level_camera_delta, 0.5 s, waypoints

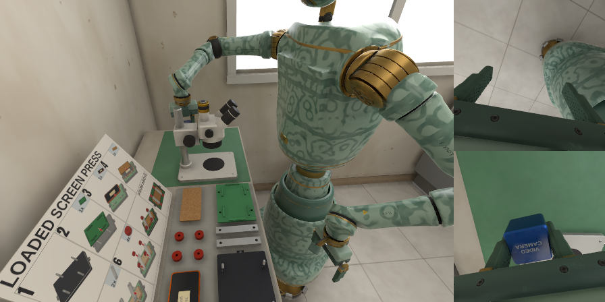R -187 468 851, -1 100 -1, 95 1 31, 50. L 310 716 391, 0 100 0, -25 0 97, 110. Base. Camera 1340, -1 57 82, 100 2 0

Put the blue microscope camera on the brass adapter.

R511413484500374501490 L500500500 B500500500
